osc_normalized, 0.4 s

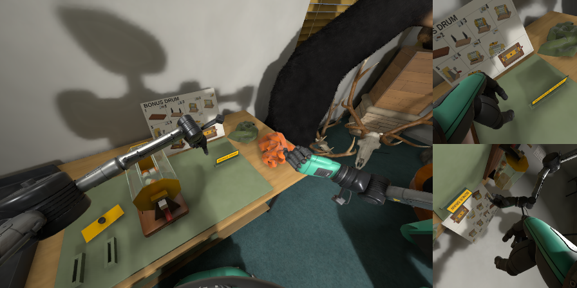R 419 -347 241, 100 6 -2, -6 100 1, 20, tips 15 22 124, 15 71 126, 7 43 74, -10 40 66, -22 39 59. L 557 -42 154, -5 -26 -96, -98 -18 9, 12, tips 15 -28 124, 15 -66 125, 6 -43 74, -10 -40 66, -21 -39 60. Base. Head -9 40. Camera 101 -14 606, 73 -12 -68, -16 -99 1

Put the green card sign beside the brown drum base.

[0.001, -0.002, -0.001, 0.000, 0.000, 0.000, 0.58, 0.000, 0.000, 0.000, 0.000, 0.000, 0.000, 0.000, 0.000, 0.000, 0.000, 0.000, 0.000, 0.000, 0.000, 0.000, 0.120, -0.428, -0.253, -0.075, 0.019, 0.214, 0.75, 0.000, 0.000, 0.000, 0.000, 0.000, 0.000, 0.000, 0.000, 0.000, 0.000, 0.000, 0.000, 0.000, 0.000, 0.000, 0.000, 0.000, 0.000, 0.000, 0.000]
